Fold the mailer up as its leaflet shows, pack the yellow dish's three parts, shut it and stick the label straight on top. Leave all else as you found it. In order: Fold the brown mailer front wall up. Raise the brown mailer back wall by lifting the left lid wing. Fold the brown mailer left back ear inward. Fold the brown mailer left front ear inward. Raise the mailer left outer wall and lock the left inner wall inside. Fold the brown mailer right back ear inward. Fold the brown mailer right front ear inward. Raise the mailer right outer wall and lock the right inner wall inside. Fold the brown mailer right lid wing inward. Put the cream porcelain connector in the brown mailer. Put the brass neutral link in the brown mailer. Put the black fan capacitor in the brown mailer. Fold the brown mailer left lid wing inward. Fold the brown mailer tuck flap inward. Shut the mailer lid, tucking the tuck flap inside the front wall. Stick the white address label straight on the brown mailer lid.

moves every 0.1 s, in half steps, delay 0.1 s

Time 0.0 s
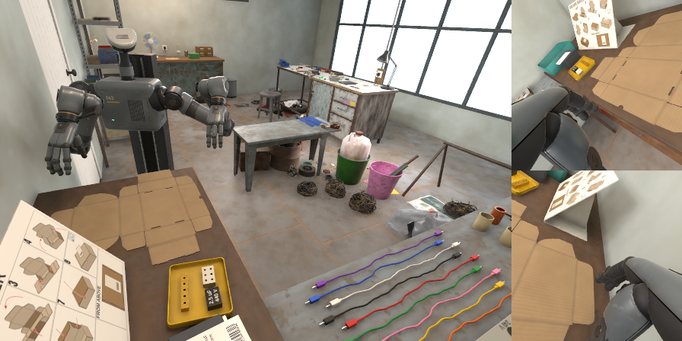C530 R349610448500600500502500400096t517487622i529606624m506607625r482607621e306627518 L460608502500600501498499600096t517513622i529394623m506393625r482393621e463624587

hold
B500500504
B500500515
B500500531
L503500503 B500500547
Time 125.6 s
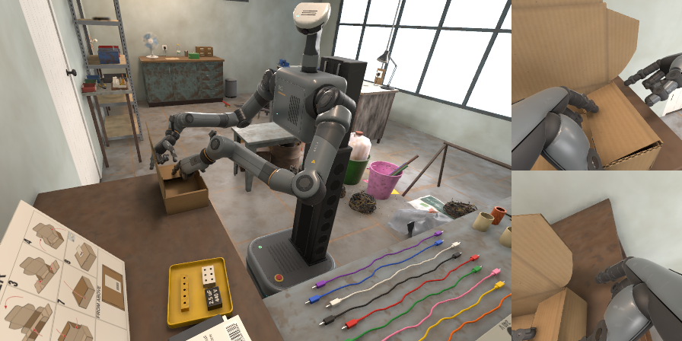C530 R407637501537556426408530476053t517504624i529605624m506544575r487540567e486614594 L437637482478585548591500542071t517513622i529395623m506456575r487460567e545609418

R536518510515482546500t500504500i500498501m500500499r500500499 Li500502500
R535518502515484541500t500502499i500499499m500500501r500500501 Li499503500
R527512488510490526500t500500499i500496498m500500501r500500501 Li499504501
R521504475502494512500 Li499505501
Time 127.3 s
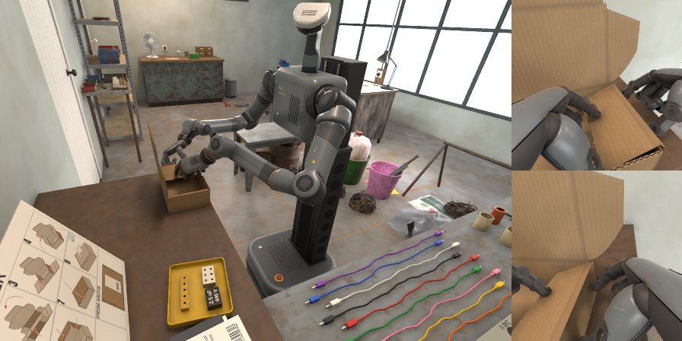C530 R418642497523574437406499465042t516508623i527589625m506544575r487540566e495617598 L437637482477585548591500542066t517513622i528406626m506456575r487460567e545609418

Ri500498500
Ri500497500
Ri500497500
Ri500497500 Li500502501
Ri500497500
Ri500497500
Li500501500
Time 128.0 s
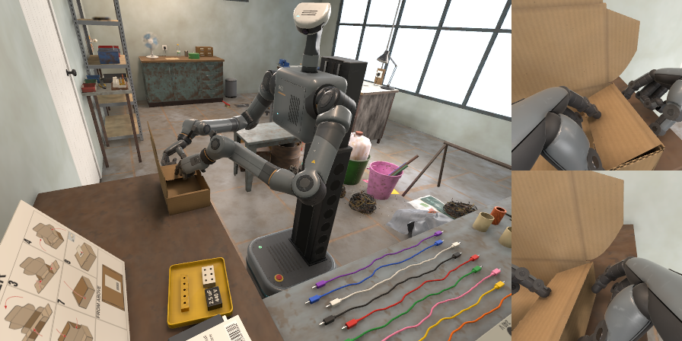C530 R418642498523574437406499465040t516508623i527585625m506544575r487540566e495617598 L437637482477585548591500542066t517513622i528406627m506456575r487460567e545609418

Ri500498500 Li500500499
Li500499499
Li500499500
Li500501501
Ri500499501
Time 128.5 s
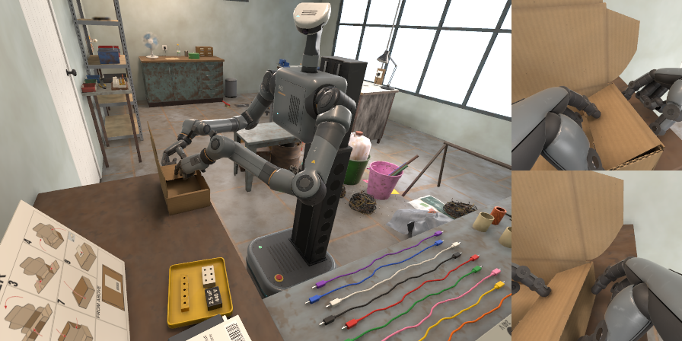C530 R418642498523574437406499465039t516508623i527584625m506544575r487540566e495617598 L437637482477585548591500542066t517513622i528405626m506456575r487460567e545609418

Li500500499
Li500499499
hold
Li500500501
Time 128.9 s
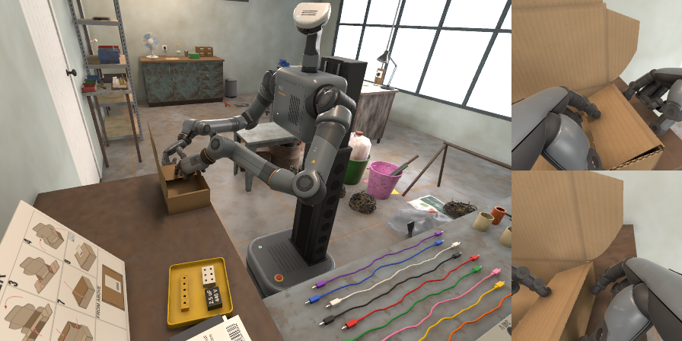C530 R418642498523574437406499465039t516508623i527583626m506544575r487540566e495617598 L437637482477585548591500542066t517513622i528405626m506456575r487460567e545609418

Ri500500499 Li500501501
Li500500501
Ri500501499 Li500500499
Ri500501500 Li500499499
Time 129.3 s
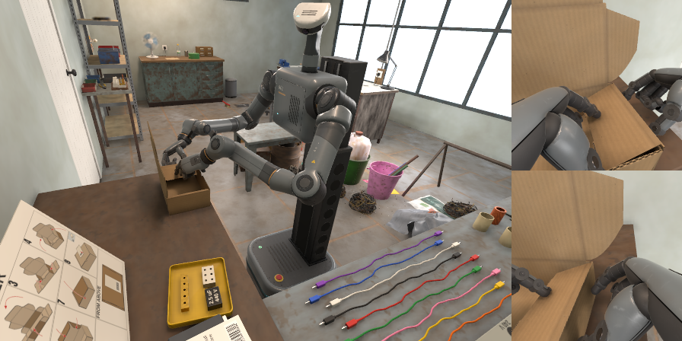C530 R418642498523574437406499465039t516508623i527583625m506544575r487540566e495617598 L437637482477585548591500542066t517513622i528405627m506456575r487460567e545609418

Li500497498
Li500494498
Li501491497
Rt500498500i500503500 L503504503i501490496
R502500499 L512512508501498497500i501489496
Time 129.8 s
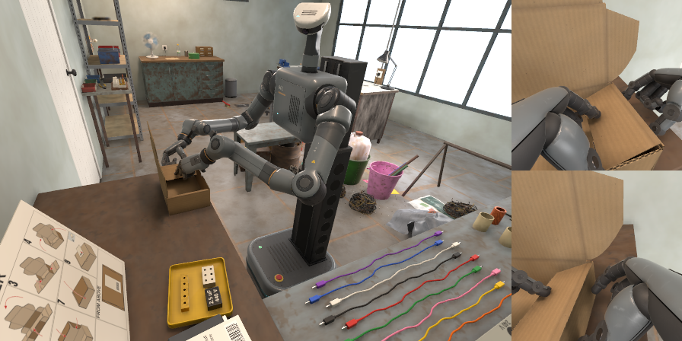C530 R418642498523574437406499465040t516508623i527585625m506544575r487540566e495617598 L438638482477585548591500542067t517513622i528402626m506456575r487460567e545609418

Ri500503500 L516520515502498495500i501489496
R504502499 L514524520502500495500i501491496
R504502499t501500500 L508528522502500493500
R504500499 L505528526504500492500
